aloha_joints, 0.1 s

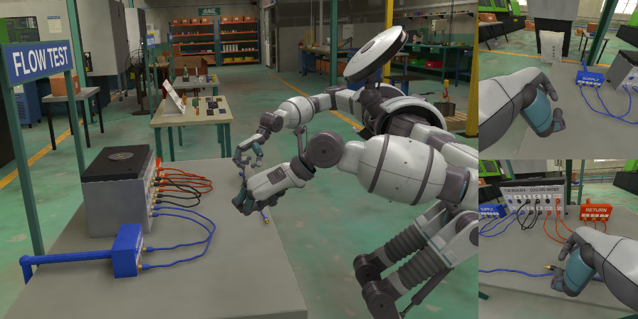R joints 121 83 -95 128 -104 36 -121, 625 -252 79, -3 55 -83, 100 4 -1, 9, tips 24 37 133, 26 79 135, 9 54 93. L joints 141 110 -92 123 -95 57 -121, 567 546 222, 29 -48 -82, -85 -53 1, 9, tips 24 -37 133, 26 -80 135, 8 -54 93. Torso joints 314. Base. Camera 516 1609 667, 8 -96 -28, -100 -6 -5
[2.469, 1.912, -1.610, 2.145, -1.653, 0.988, -2.116, 0.08, 0.024, -0.037, 0.133, 0.026, -0.080, 0.135, 0.008, -0.054, 0.093, 2.108, 1.454, -1.665, 2.236, -1.811, 0.621, -2.118, 0.08, 0.024, 0.037, 0.133, 0.026, 0.079, 0.135, 0.009, 0.054, 0.093, 0.314, 0.000, 0.000, 0.000]

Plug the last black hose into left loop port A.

[2.469, 1.912, -1.610, 2.145, -1.654, 0.988, -2.116, 0.08, 0.024, -0.037, 0.133, 0.026, -0.080, 0.135, 0.008, -0.054, 0.093, 2.066, 1.434, -1.680, 2.202, -1.783, 0.571, -2.203, 0.08, 0.024, 0.037, 0.133, 0.026, 0.079, 0.135, 0.009, 0.054, 0.093, 0.314, 0.000, 0.000, 0.000]
